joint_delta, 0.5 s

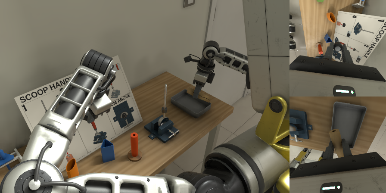R joints 66 43 -56 92 -105 99 10, 499 -222 101, 7 12 -99, 52 -85 -7, 26. L joints 138 64 -113 116 -83 89 147, 428 292 282, 38 7 -92, 91 12 39, 26. Torso joints 379. Base. Camera -121 462 769, 66 -44 -61, -55 -83 0

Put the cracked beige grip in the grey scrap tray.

R567360423243437545449489 L500500500500501500500489
